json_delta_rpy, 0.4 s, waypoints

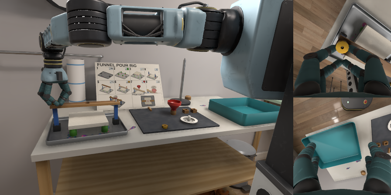R 441 -207 289, 0 0 -100, 0 100 0, 112, tips 19 -66 131, 19 66 131, -19 66 131, -19 -66 131. L 240 710 133, 0 0 -100, 77 -64 0, 21, tips 19 18 130, 19 -19 131, -19 -7 127, -19 8 127. Base. Camera -390 389 338, 96 -4 -26, -3 -100 6

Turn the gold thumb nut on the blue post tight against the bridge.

{"right": {"position": {"x": 0.1, "y": -0.1, "z": 0.2}, "rotation": {"roll": 0.1, "pitch": 0.0, "yaw": 0.0}}, "left": {"position": {"x": -6.0, "y": 16.5, "z": 0.4}, "rotation": {"roll": -0.2, "pitch": -0.1, "yaw": -58.4}, "grip": 0.06, "thumb": {"thumb_x": -0.1, "thumb_y": -7.2, "thumb_z": -2.5}, "index": {"index_x": 0.0, "index_y": 13.0, "index_z": -4.7}, "middle": {"middle_x": 0.0, "middle_y": 0.6, "middle_z": -0.3}, "ring": {"ring_x": 0.0, "ring_y": -0.7, "ring_z": -0.6}}}
